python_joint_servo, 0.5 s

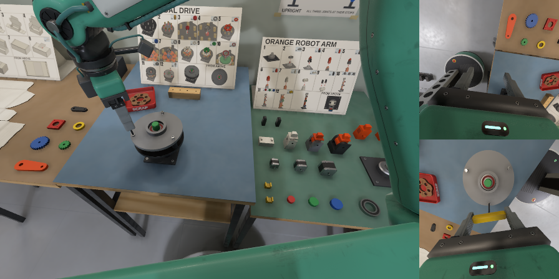R joints 132 -7 -116 88 -45 68 141, 482 150 183, 2 0 -100, -91 -41 -2, 71. L joints 108 79 -77 123 111 -113 -56, 401 398 236, 0 0 -100, 96 -27 0, 70. Torso joints 499. Base. Camera 130 -8 485, 63 -9 -77, -14 -99 0
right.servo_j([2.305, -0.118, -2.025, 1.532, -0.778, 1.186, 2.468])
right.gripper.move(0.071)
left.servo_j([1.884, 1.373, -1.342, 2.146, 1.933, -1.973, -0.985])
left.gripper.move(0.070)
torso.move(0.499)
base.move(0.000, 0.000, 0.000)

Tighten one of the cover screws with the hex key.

right.servo_j([2.198, -0.068, -1.897, 1.521, -0.922, 1.291, 1.818])
right.gripper.move(0.061)
